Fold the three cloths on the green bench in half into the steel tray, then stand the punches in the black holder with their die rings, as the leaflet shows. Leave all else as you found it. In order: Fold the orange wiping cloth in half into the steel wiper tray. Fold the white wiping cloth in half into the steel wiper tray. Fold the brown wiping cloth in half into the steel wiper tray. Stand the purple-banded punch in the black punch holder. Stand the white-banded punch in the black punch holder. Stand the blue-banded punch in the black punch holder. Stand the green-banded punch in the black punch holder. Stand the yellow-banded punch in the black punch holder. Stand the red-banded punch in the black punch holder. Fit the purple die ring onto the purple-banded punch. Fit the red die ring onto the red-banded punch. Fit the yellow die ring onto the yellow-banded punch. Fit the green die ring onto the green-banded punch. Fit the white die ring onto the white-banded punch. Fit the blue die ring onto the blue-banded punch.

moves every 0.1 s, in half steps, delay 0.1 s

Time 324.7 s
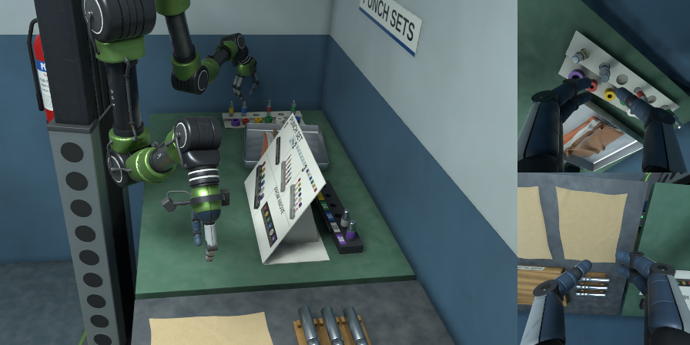C531 R479670463500600500471500596034t500474646i512525647m488525647e427663533 L495710759500600499578501563035t500526645i512474647m488475647e448659668

hold
hold
hold
hold
hold
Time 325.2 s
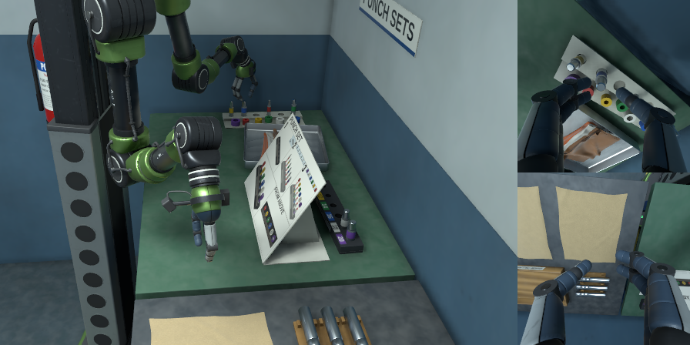C531 R479670463500600500471500596034t500474646i512525647m488525647e427663533 L494713761500600500576500565035t500526645i512474647m488475647e448659669

hold
hold
L497498496
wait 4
L498502499
L498508499
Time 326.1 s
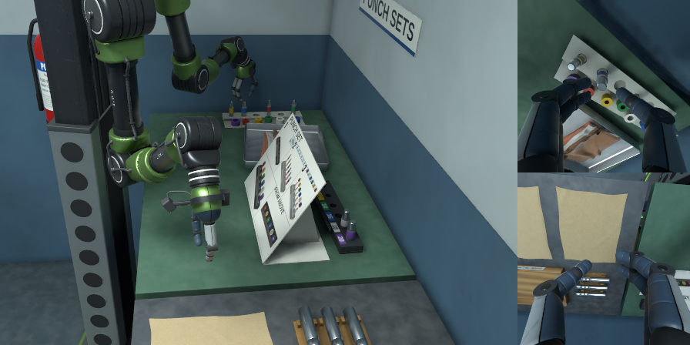C531 R479670463500600500471500596034t500474646i512525647m488525647e427663533 L494713760500600500576500565035t500526645i512474647m488475647e448659669

L498512499
L498516499
L498516499
L497518501
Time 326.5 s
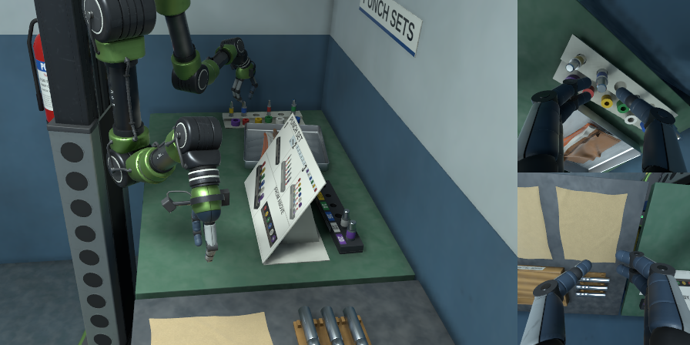C531 R479670463500600500471500596034t500474646i512525647m488525647e427663533 L494714760500600500576500565035t500526645i512474647m488475647e448659669

L497516501
L496514498499500502500
hold
L498504499
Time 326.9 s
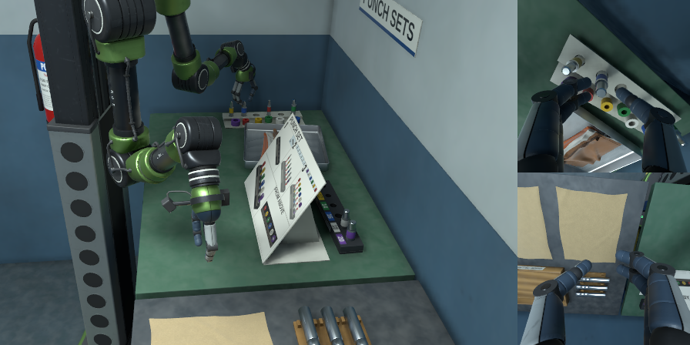C531 R479670463500600500471500596034t500474646i512525647m488525647e427663533 L494717761500600500576500565035t500526645i512474647m488475647e448659669

L498500499
hold
hold
Lt500495500i500505500m500505500
hold
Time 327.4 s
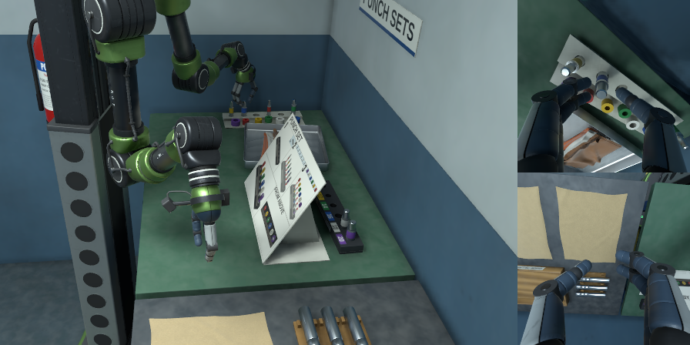C531 R479670463500600500471500596034t500474646i512525647m488525647e427663533 L494718761500600499576501565034t500526645i512474647m488475647e448658670

Lt500495500i500505500m500505500
Lt500495500i500505500m500505500
Lt500495500i500505500m500505500
Lt500495500i500505500m500505500
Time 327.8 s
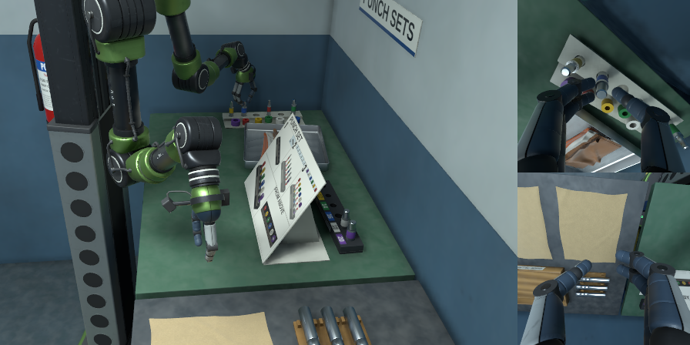C531 R479670463500600500471500596034t500474646i512525647m488525647e427663533 L494718761500600499576501565021t500520645i512481647m488481647e448658669

Lt500495500i500505500m500505500
Lt500495500i500505500m500505500
Lt500495500i500505500m500505500
Lt500495500i500505500m500506500
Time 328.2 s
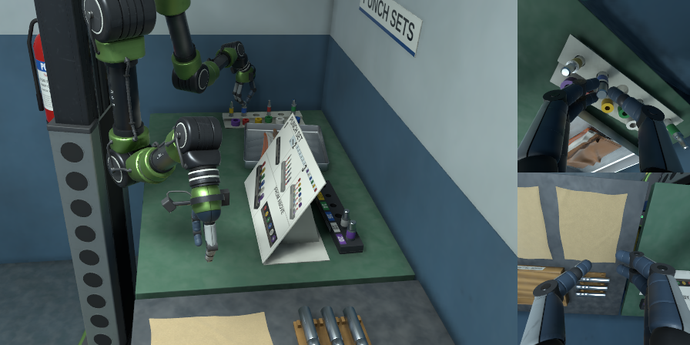C531 R479670463500600500471500596034t500474646i512525647m488525647e427663533 L494718761500600499576501565010t500514645i512487647m488486647e448658669

Lt500501500i500505500m500501500
Lt500499499i500501499m500502499
Lt500493497i500504498m500506497
Lt500487495i500506497m500509496
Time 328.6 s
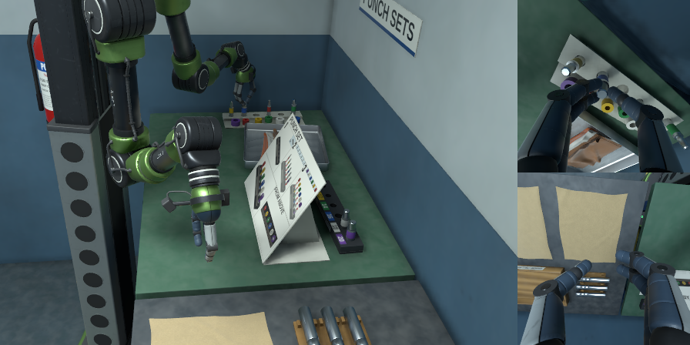C531 R479670463500600500471500596034t500474646i512525647m488525647e427663533 L494718761500600499576501565008t500513646i512489647m488488647e448658669

Lt500489496
hold
Lm500509496
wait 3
L498494499
L498488499
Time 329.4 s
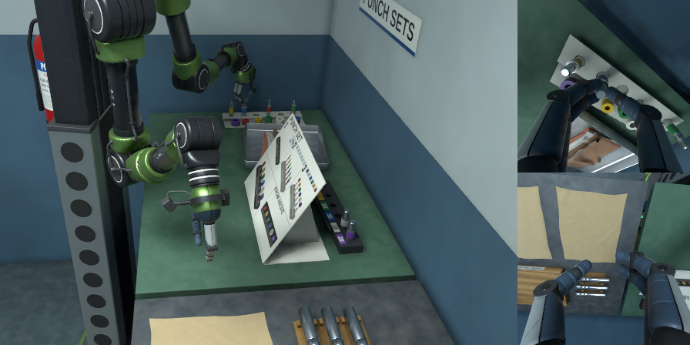C531 R479670463500600500471500596034t500474646i512525647m488525647e427663533 L494718761499600499576501565005t500511645i512490646m488488647e448658669

L498484499503500499500
L498480499
L496478498
L496474498
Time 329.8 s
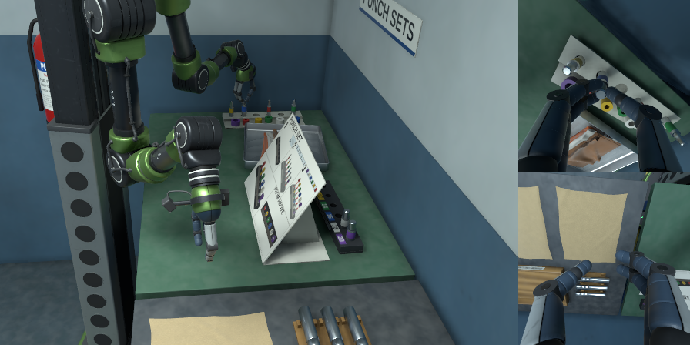C531 R479670463500600500471500596034t500474646i512525647m488525647e427663533 L494716761500600500576500565005t500511645i512490646m488488647e448659669

L497472496t500490495i500507497m500511496
L499472497t500489495i500508497m500512496
L499474497t500487494i500509496m500513495
L499476497
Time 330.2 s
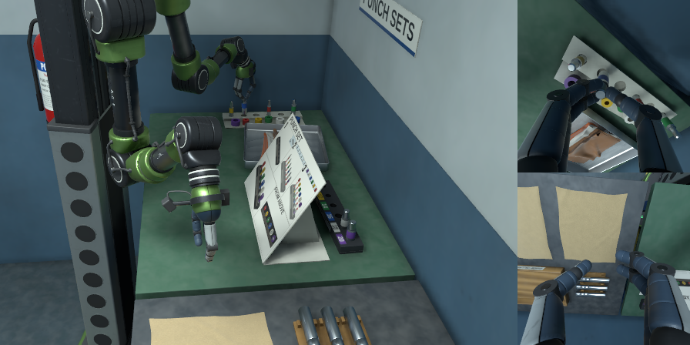C531 R479670463500600500471500596034t500474646i512525647m488525647e427663533 L494712760500600501576500565004t500510645i512490646m488488647e448659669

L497480496
L497482496t500488495
hold
hold
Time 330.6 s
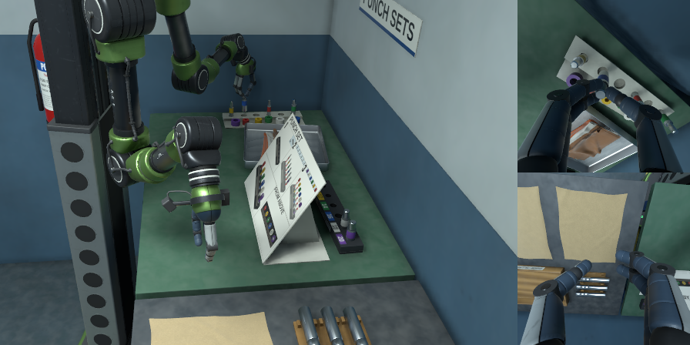C531 R479670463500600500471500596034t500474646i512525647m488525647e427663533 L494710760500600501576500565004t500510645i512491646m488488647e448659669

hold
L498496499
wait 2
L504484488500506500500
L510472476498512499500
L515464465498516499500
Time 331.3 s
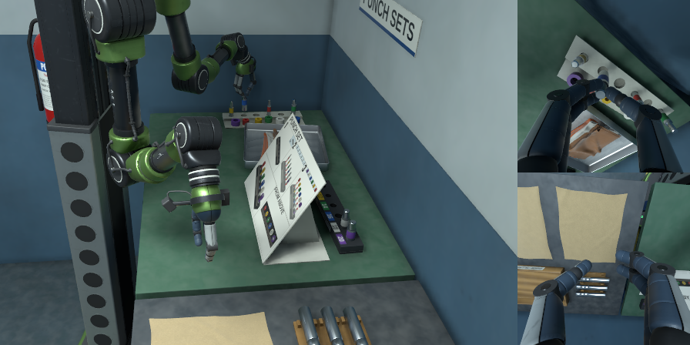C531 R479670463500600500471500596034t500474646i512525647m488525647e427663533 L494709760500600500577500564004t500510645i512491646m488488647e448659669

L520464461498518499500
L524470456501520498500
L527478455500522500500
L531484451500524500500
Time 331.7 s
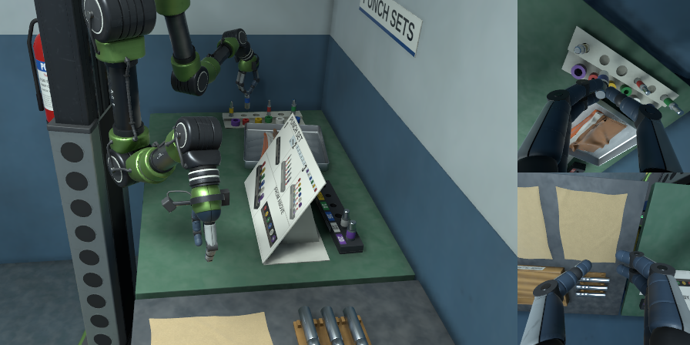C531 R479670463500600500471500596034t500474646i512525647m488525647e427663533 L498704754500600500583500556004t500510645i512491646m488488647e448660666

L536486451498526499500
L539488448498528499500
L545488446498530499500
L548490444500530500500
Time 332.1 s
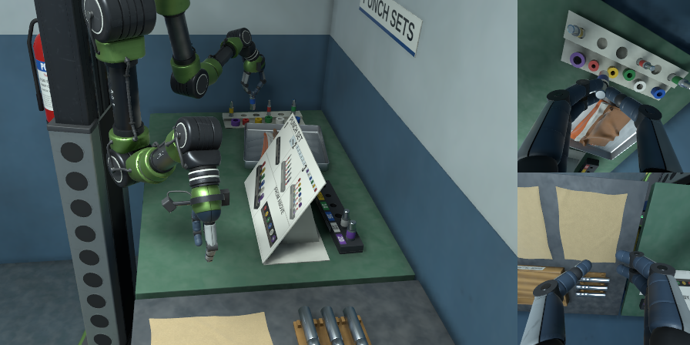C531 R479670463500600500471500596034t500474646i512525647m488525647e427663533 L503702747500600500590500544004t500510645i512491646m488488647e448660663

L551490443500532500500
L550490440500532500500
L551490438499534497500
L553492435499534497500
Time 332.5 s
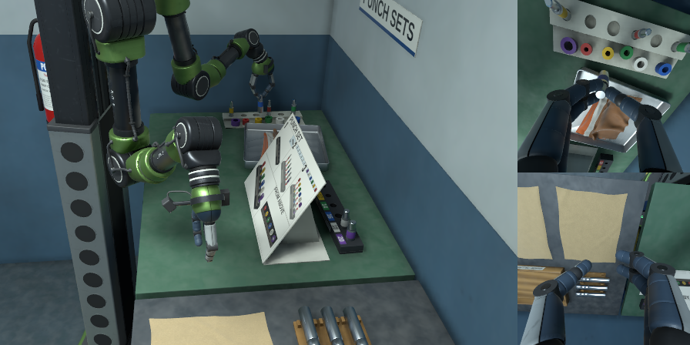C531 R479670463500600500471500596034t500474646i512525647m488525647e427663533 L512701737500600500596500528004t500510645i512491646m488488647e449661661

L554492433498534499500
L555494431500536500500
L556494429500536500500
L556494428500538500500
